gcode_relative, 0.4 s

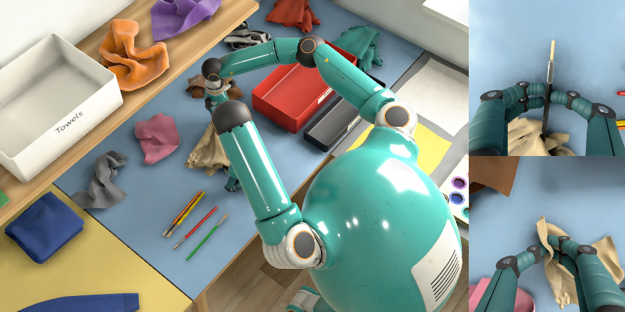R 632 -111 32, -3 1 -100, -100 1 3, 0, tips 0 -5 143, 12 6 145, -12 6 145. L 419 25 6, 1 -1 -100, 11 99 -1, 6, tips 0 13 129, 12 -10 130, -12 -10 130. Base. Camera -264 768 1614, 39 -41 -82, -76 -65 -4

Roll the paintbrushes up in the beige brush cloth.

T2 G91 G1 X-22.7 Y2.8 Z0.1 A0.0 B0.0 C0.0 S2.3
